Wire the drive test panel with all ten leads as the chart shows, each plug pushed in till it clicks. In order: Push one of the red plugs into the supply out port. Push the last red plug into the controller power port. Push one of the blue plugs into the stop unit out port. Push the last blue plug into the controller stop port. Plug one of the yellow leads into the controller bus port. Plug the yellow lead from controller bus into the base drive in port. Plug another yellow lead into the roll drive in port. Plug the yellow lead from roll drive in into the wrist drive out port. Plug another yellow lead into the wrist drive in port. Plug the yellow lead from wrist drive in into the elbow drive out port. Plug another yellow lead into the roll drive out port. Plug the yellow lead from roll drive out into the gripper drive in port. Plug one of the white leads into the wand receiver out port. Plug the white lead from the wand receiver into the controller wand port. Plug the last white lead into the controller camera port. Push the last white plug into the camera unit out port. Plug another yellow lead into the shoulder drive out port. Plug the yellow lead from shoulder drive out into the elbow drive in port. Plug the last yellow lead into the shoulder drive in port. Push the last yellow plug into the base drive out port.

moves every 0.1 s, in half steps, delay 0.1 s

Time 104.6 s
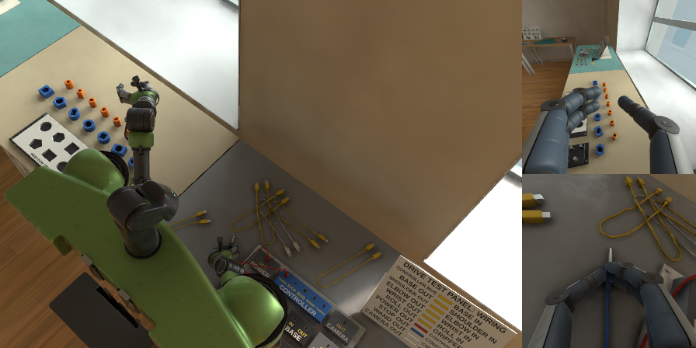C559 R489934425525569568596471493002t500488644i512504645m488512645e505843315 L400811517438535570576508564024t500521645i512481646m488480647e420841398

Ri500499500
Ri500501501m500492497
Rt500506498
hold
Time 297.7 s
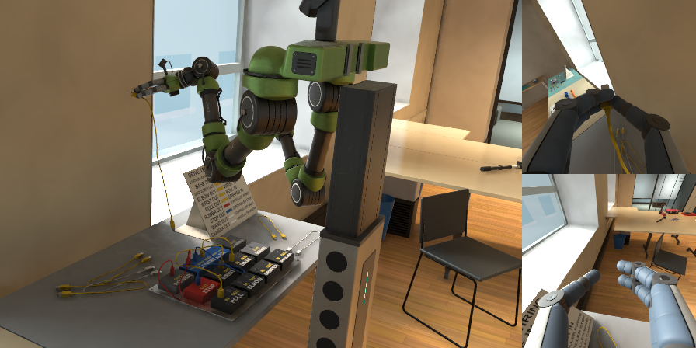C517 R527627831531534589595492470023t500479645i512520646m488520646e554659713 L405576697418525448459538583002t500510644i512498643m488485647e479626664

hold
L502492496499498501500
hold
Lt500492496m500515494
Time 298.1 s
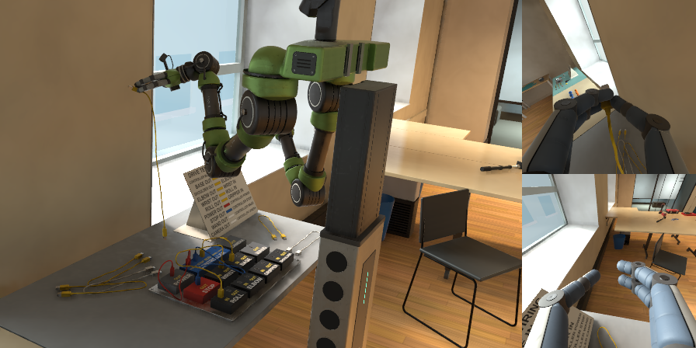C517 R527627830531534589595492470023t500479645i512520646m488520646e554659713 L405573696420524445456538581002t500510644i512497643m488485647e478623666

hold
hold
hold
L500498494
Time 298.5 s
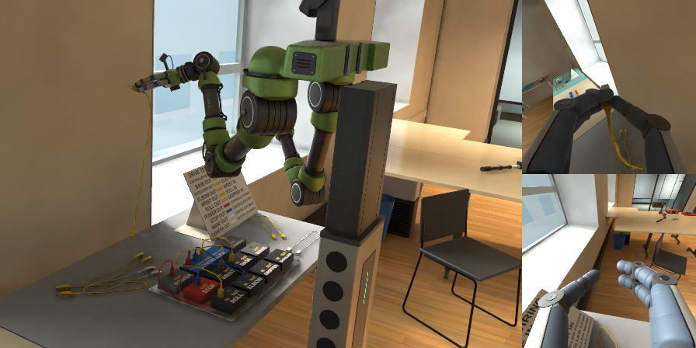C517 R527627831531534589595492470023t500479645i512520646m488520646e554659713 L405573697420524445456539581002t500510644i512497643m488485647e479623666

L500498492
hold
hold
hold
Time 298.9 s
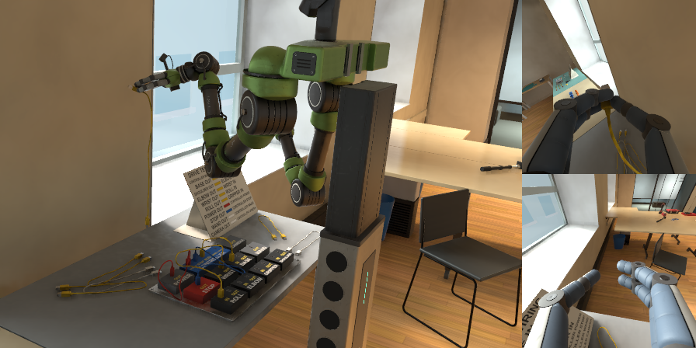C517 R527627831531534589595492470023t500479645i512520646m488520646e554659713 L405573696420524445456539581002t500510644i512497643m488485647e478623666

hold
hold
hold
hold
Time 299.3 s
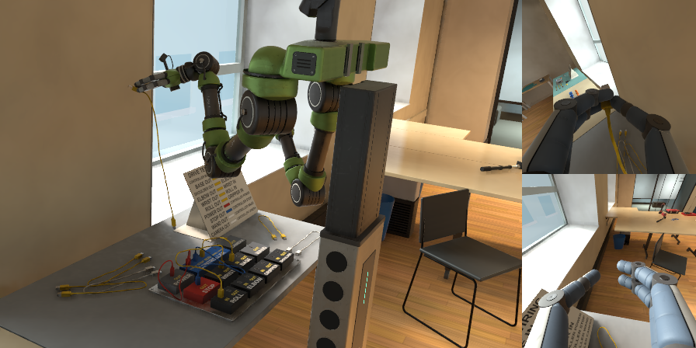C517 R527627831531534589595492470023t500479645i512520646m488520646e554659713 L405573696420524445456539581002t500510644i512497643m488485647e478623666

hold
hold
hold
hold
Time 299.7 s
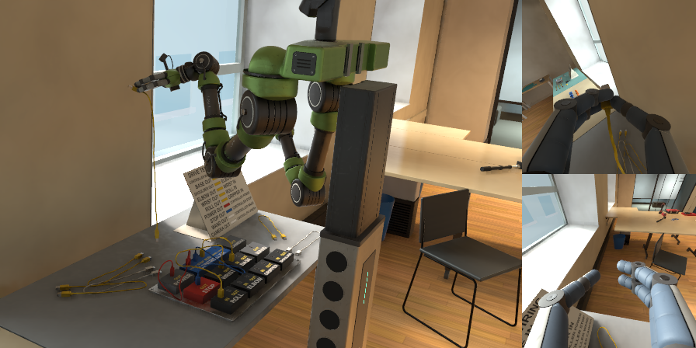C517 R527627831531534589595492470023t500479645i512520646m488520646e554659713 L405573696420524445456539581002t500510644i512497643m488485647e478623666

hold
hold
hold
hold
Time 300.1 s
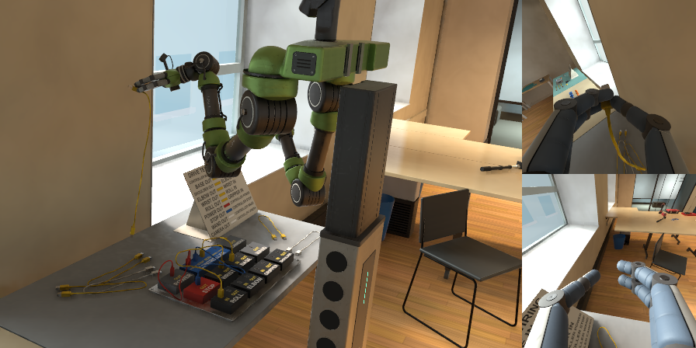C517 R527627831531534589595492470023t500479645i512520646m488520646e554659713 L405573696420524445456539581002t500510644i512497643m488485647e478623666

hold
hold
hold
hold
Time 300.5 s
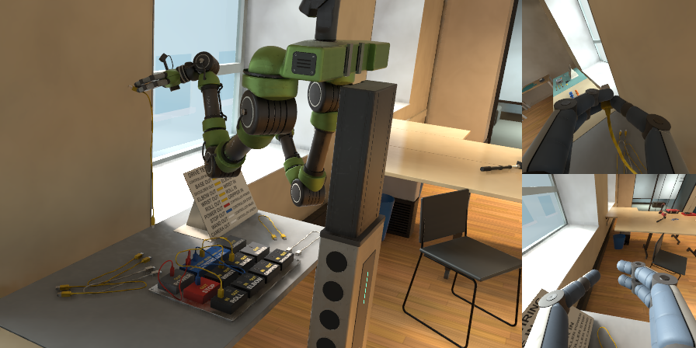C517 R527627831531534589595492470023t500479645i512520646m488520646e554659713 L405573696420524445456539581002t500510644i512497643m488485647e478623666

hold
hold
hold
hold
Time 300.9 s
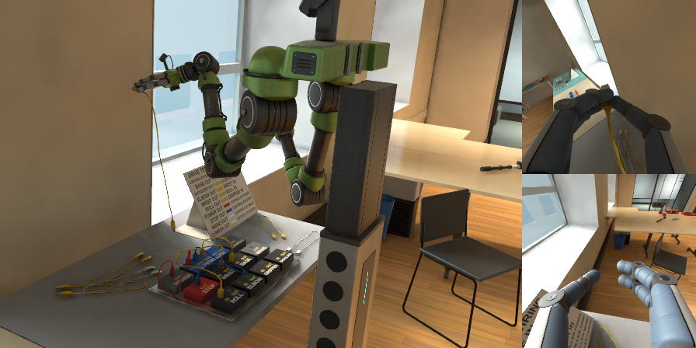C517 R527627831531534589595492470023t500479645i512520646m488520646e554659713 L405573696420524445456539581002t500510644i512497643m488485647e478623666

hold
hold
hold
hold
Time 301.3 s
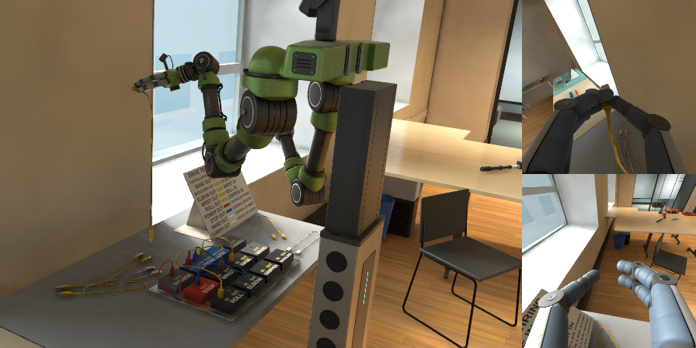C517 R527627831531534589595492470023t500479645i512520646m488520646e554659713 L405573696420524445456539581002t500510644i512497643m488485647e478623666

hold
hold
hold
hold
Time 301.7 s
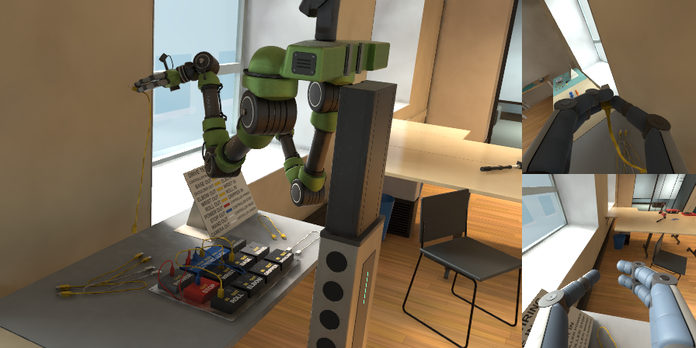C517 R527627831531534589595492470023t500479645i512520646m488520646e554659713 L405573696420524445456539581002t500510644i512497643m488485647e478623666

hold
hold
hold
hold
